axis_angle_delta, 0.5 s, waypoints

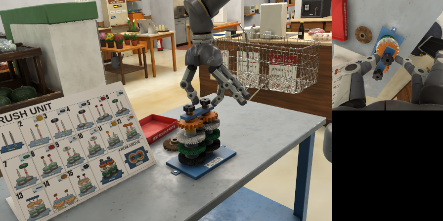R 495 255 1002, 0 0 -100, -81 -59 0, 39, tips 0 -33 176, 30 124 158, 0 30 178, -30 123 158. Base. Camera -225 771 1306, 83 -43 -35, -49 -87 -9

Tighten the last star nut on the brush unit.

position: 0.0 0.0 0.1; rotation: 0.00 0.00 1.00 63.8; gripper: 3.9; thumb: 0.0 0.0 0.0; index: 0.0 0.1 0.0; middle: 0.0 -0.1 0.0; ring: 0.0 0.1 -0.1
base: 0.0 0.0 0.0
